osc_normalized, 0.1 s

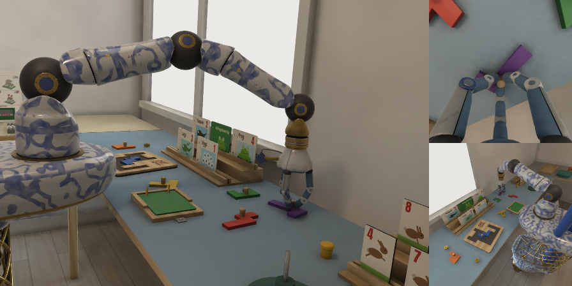R 609 -278 767, 0 -2 -100, 95 31 -1, 11, tips 0 -12 146, 11 7 146, -13 7 146. Base. Camera -138 -970 1127, 56 80 -21, 82 -56 6

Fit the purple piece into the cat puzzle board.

[0.000, 0.000, 0.000, 0.000, 0.000, 0.000, 1.00, 0.000, 0.009, -0.005, -0.006, -0.004, -0.007, 0.010, -0.004, -0.010, 0.000, 0.000, 0.000]
